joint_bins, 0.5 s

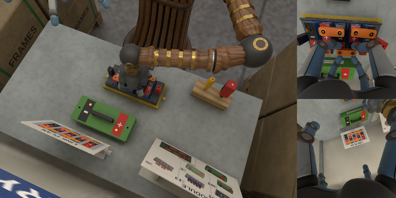R joints 52 104 -53 126 93 -97 48, 594 -147 1328, 53 10 -84, 72 47 51, 195, tips 0 -110 179, 146 0 158, 0 109 179, -146 0 157. L joints 39 89 -95 112 87 -86 32, 616 105 947, 0 0 -100, -74 67 0, 47, tips 0 34 179, 34 1 178, 0 -32 179, -34 0 178. Torso joints 301. Base. Camera 941 303 1897, -29 -12 -95, -38 92 0

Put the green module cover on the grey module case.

129 129 127 129 128 130 128 255 128 128 128 128 128 128 128 128 128 128 128 128 125 133 133 124 135 126 126 65 128 128 127 127 127 128 128 127 128 129 128 128 130 128 128 128
